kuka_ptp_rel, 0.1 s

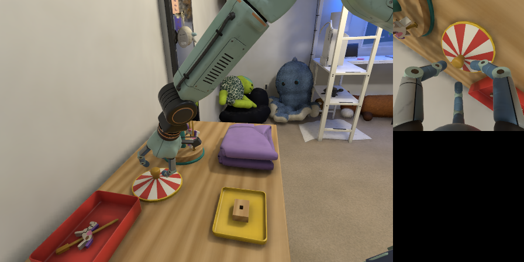R joints 0 45 83 -46 21 -47, 667 -60 98, 44 -26 -86, 9 97 -24, 52, tips 0 -34 147, 29 17 147, -29 17 147. Torso joints 254. Base. Camera 380 436 464, 27 -86 -43, -96 -27 -7

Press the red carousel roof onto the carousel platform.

PTP_REL {A1 0.17, A2 0.68, A3 -0.61, A4 0.05, A5 -0.13, A6 -0.16}
GRIP(46.1)
SET_thumb({thumb_x 0.0, thumb_y 4.1, thumb_z -1.0})
SET_index({index_x -4.1, index_y -3.4, index_z -0.9})
SET_middle({middle_x 3.9, middle_y -2.5, middle_z -0.9})
